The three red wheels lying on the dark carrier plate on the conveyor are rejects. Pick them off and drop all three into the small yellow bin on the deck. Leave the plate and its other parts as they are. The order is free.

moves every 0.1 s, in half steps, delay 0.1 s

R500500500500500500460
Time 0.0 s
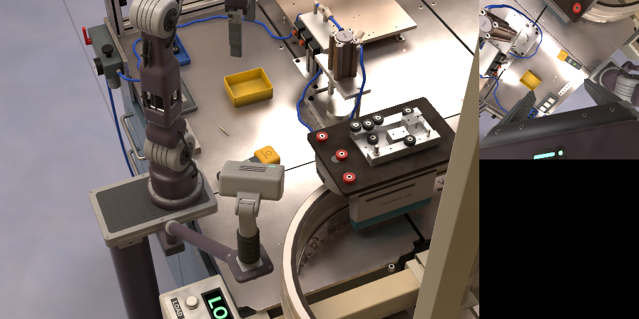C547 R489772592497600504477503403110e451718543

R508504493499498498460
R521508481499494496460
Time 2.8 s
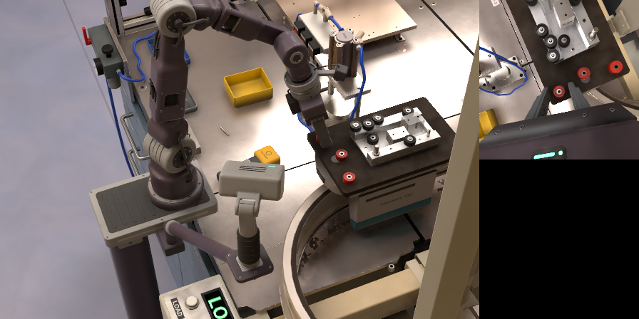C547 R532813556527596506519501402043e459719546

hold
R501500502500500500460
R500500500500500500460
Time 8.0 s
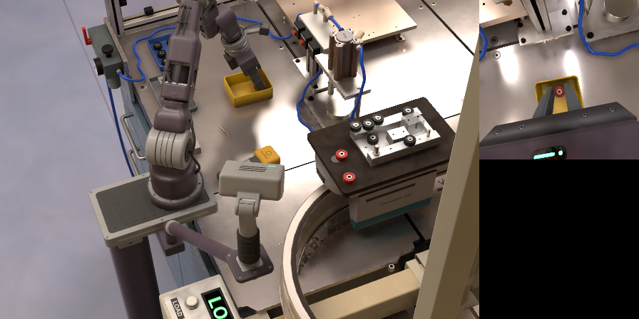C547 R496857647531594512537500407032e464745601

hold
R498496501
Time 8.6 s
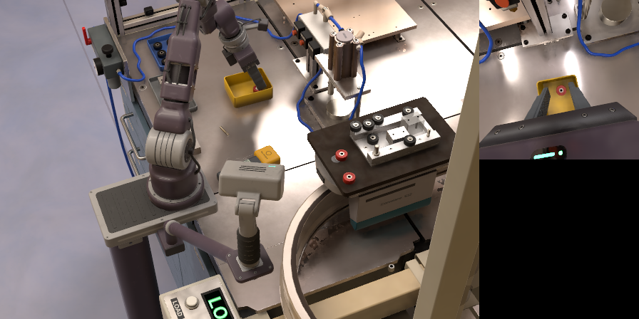C547 R495852647531594513537500407043e464743598

R514408445500508500500
R525410422501510502500
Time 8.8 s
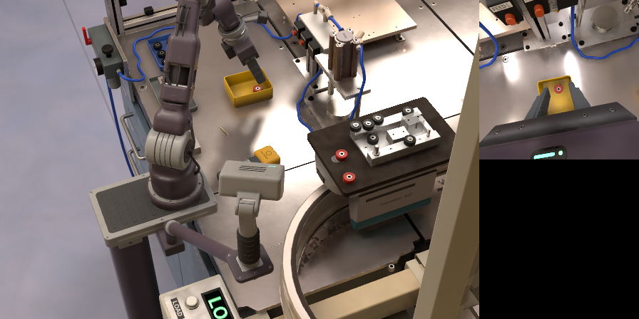C547 R496844644531594512536500407043e464738593

R535418407499510503500
R539426401499510503500
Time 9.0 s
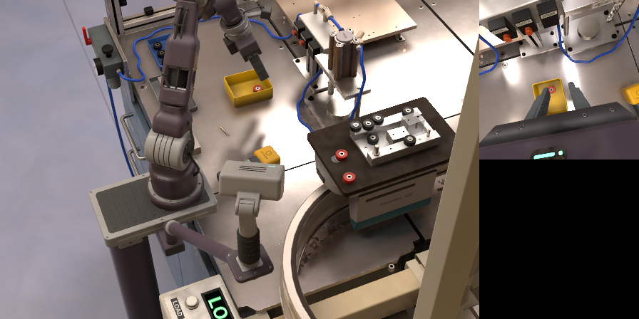C547 R498835636531594512533501406043e465732584

R543434398496512501500
R546438395496512501500
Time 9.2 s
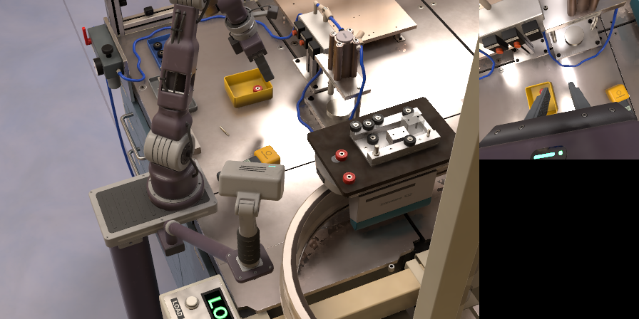C547 R502828627531594511530502405043e465727575

R547440392496512501500
R548442390498512501500
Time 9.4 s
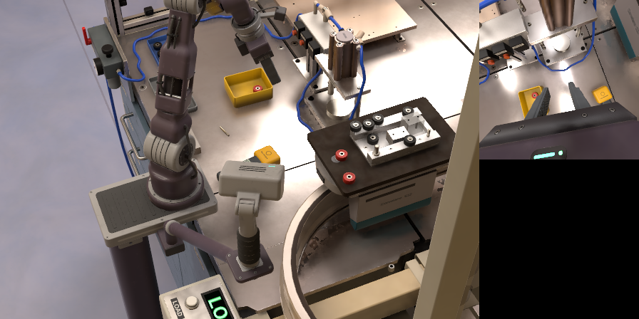C547 R506822617531595510527501404043e463723566

R549444392498512501500
R549446392498512501500
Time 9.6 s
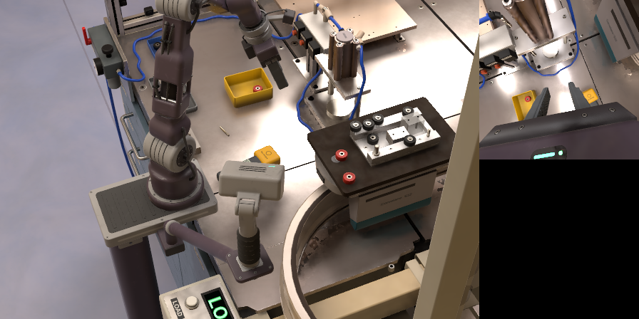C547 R511817607531595509523502403043e461721558

R548448390496512501500
R550450387496512501500
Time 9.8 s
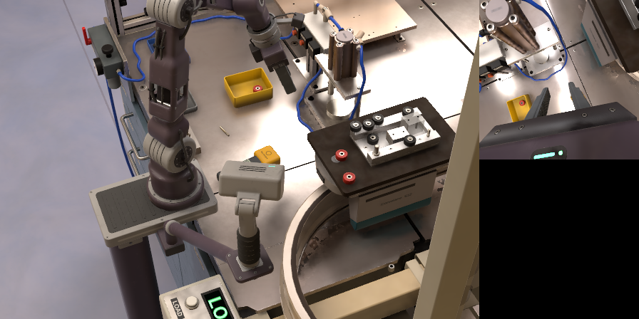C547 R515812597531595508520502402043e458719552

R552452387496512501500
R551456385498512501500
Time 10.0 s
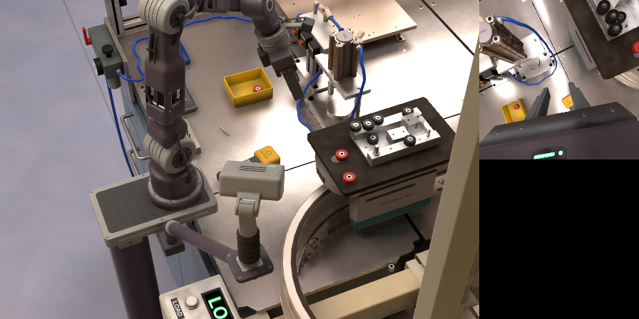C547 R519807586530595506516501401043e455718547

R552462382498512501500
R554470382498512501500
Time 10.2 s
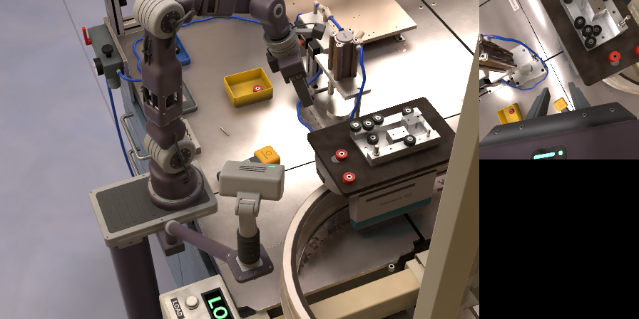C547 R524803576530595505513502401043e453718544

R556478381496514501500
R554490382496512501500
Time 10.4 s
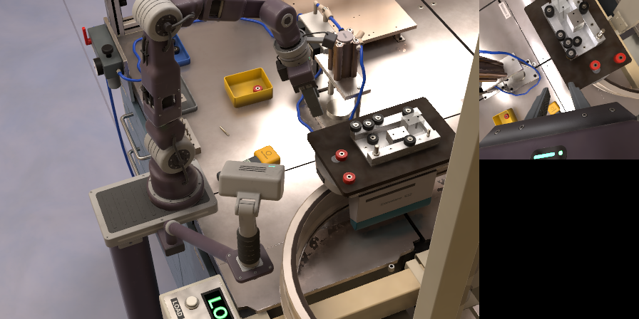C547 R529800565530595505509502400043e453718542

R552504389496510501500
R546518403498508501500
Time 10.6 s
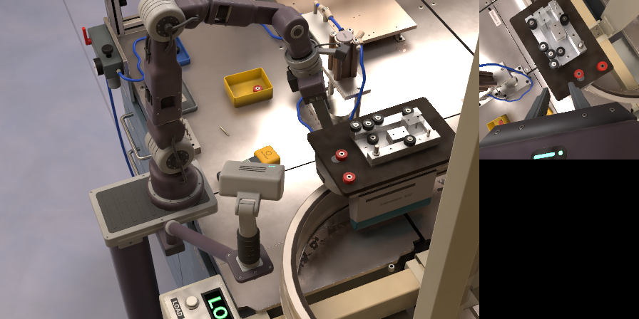C547 R534799554529596503506501400043e455718542

R535528434497506499500
R521532462
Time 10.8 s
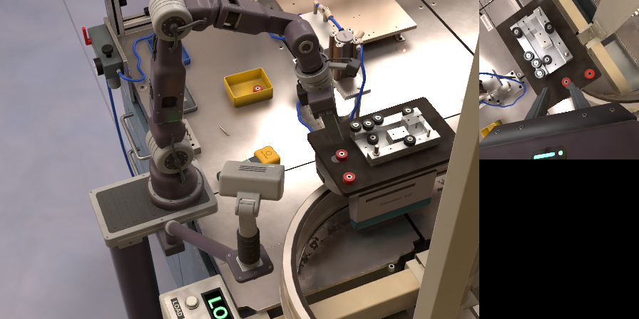C547 R538801546528596503504502400043e458719543

R510524484
hold
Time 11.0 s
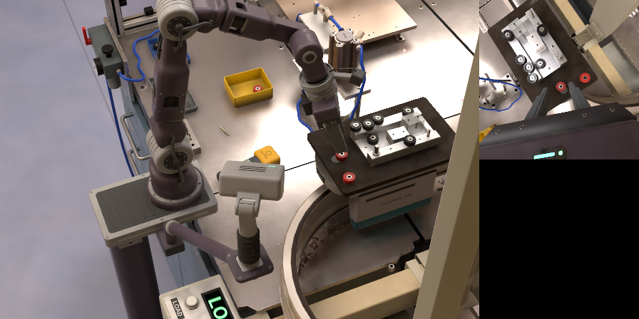C547 R540804543529596502503501400043e461719543

hold
hold
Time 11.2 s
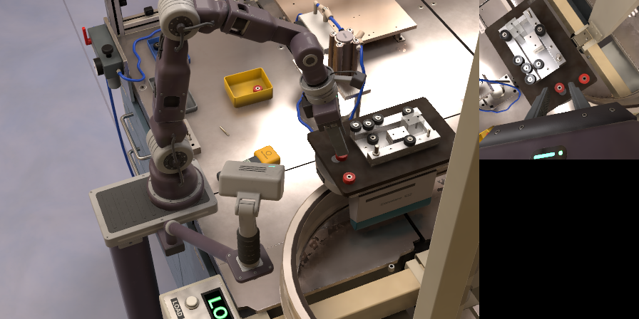C547 R540805542529596501503501400043e462719543

R504512499
R506524500
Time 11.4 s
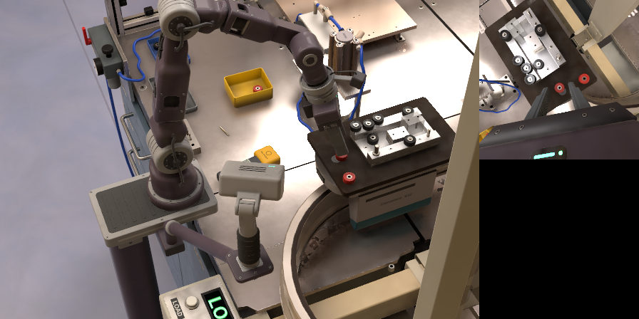C547 R540805542529596501503500400043e462719543

R506534500
R506536500
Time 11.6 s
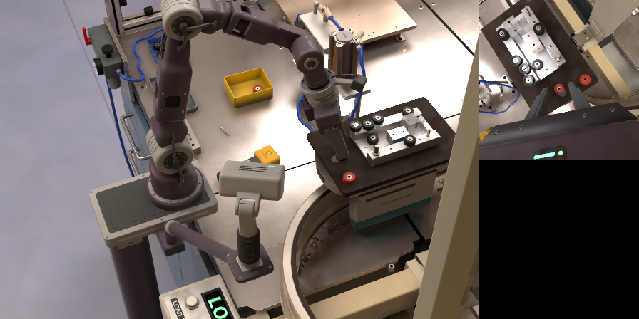C547 R541808542529596501503500400043e463719544

R504532501498500501500
R504524501
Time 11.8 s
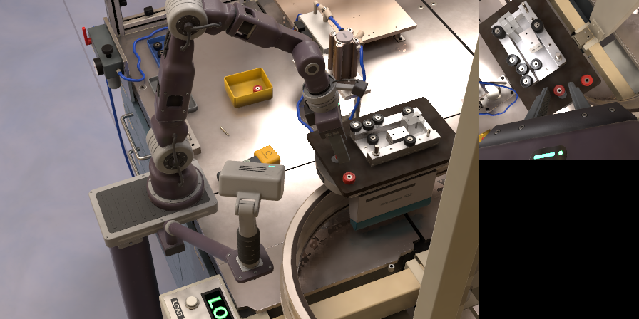C547 R541811542529596501503500400043e465720545

R503512501
hold
